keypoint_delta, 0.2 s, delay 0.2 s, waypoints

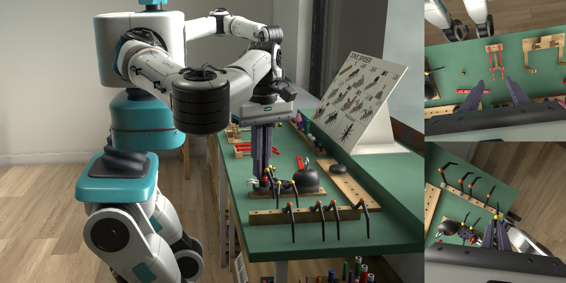R 103 368 897, 0 100 1, -92 0 -39, 7. L 179 360 1349, 0 100 0, -7 0 100, 64. Base. Camera 497, -1 31 95, 100 2 0

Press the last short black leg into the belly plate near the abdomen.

R528493562480500507518499490 L500500501500501498501499498 B500500500
